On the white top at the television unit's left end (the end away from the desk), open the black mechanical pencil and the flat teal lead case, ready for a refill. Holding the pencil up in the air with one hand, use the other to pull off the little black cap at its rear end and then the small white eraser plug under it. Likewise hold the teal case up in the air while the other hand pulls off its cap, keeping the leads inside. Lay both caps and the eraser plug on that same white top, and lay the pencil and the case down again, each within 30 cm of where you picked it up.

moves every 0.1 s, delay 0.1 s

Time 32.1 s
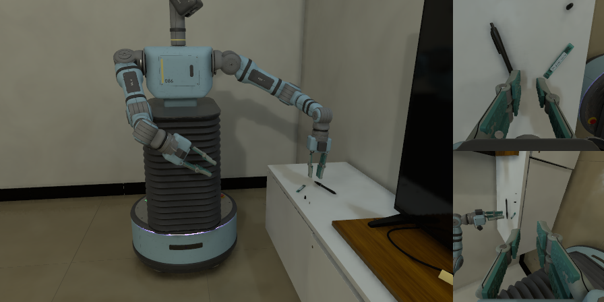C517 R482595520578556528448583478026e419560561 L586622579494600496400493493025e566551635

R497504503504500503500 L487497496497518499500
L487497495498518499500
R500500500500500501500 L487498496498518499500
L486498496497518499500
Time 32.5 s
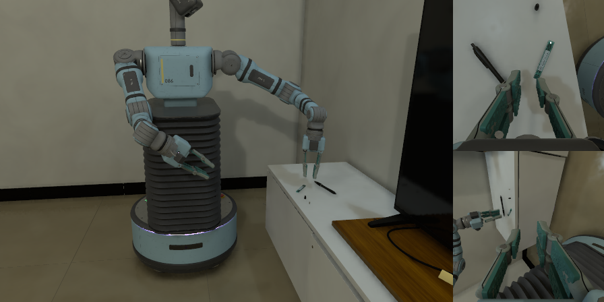C517 R480597522574559532442580486026e419559560 L579621577494600493403496523025e566550637

L488498496497517499500
L490498496498515499500
L492498497499512499500
L493499498499509500500
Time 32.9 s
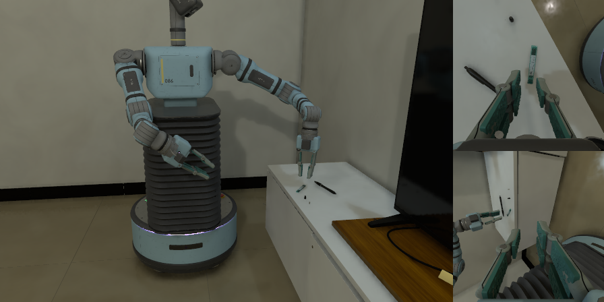C517 R480597522574560532442580486026e419559560 L575620575495599491411499546025e566550638

hold
hold
L500499500500500500500
hold
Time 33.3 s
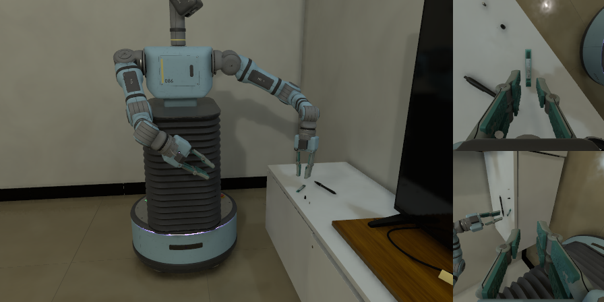C517 R480597522574560532442580486026e419559560 L573620575494599491415500553025e566550638

L499501500
L499509499
L498518498
L498524497
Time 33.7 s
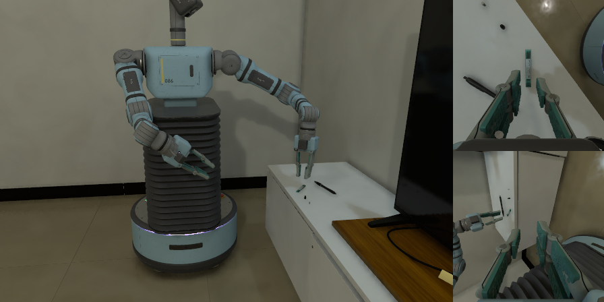C517 R480597522574559532442580486026e419559560 L573621575494599491415500553025e565552638

L497524496
L497520497
L498514499
L499507499
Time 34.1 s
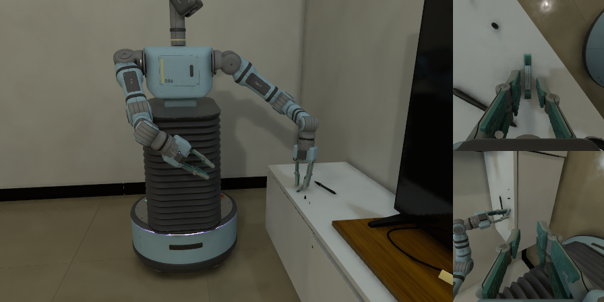C517 R480597522574560532442580486026e419559560 L572631573493599491415499553025e559561635

hold
L500503500
L500503500500501501475
hold
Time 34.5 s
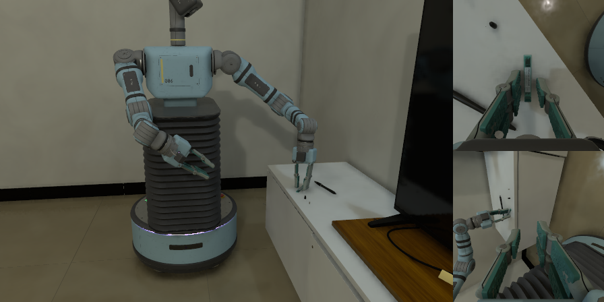C517 R480597522574559532442580486026e419559560 L572632573495599491415500553025e558562635

hold
hold
hold
hold
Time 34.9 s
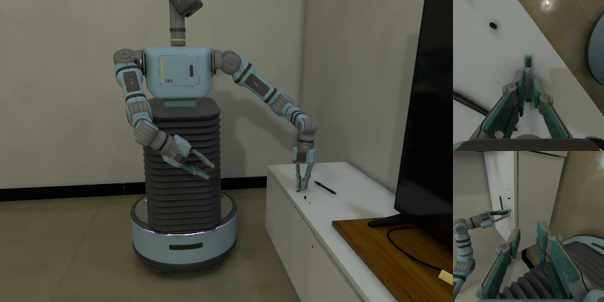C517 R480597522574559532442580486026e419559560 L572632573494599491416500554011e558563635

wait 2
L498491500500499501500
L493481498500498502500
L481475493501494504500
L467477486502490508500
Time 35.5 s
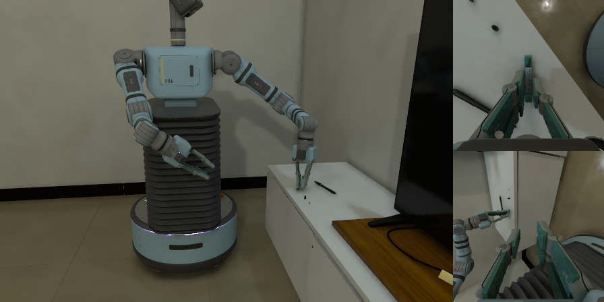C517 R480597522574559532442580486026e419559560 L571628573494599491415500552011e560560636

L456480482502487510500
L451484480503486512500
L450485479503485512500
L448485478503484513500
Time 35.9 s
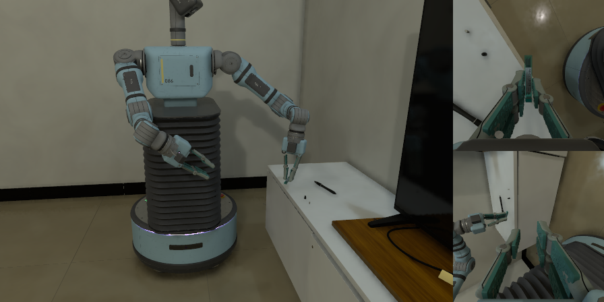C517 R480597522574560532442580486026e419559560 L555620566484598492408488537011e557564631

L447485478502484513500
L449486478502485512500
L448485478503485512500
L448484478503484512500
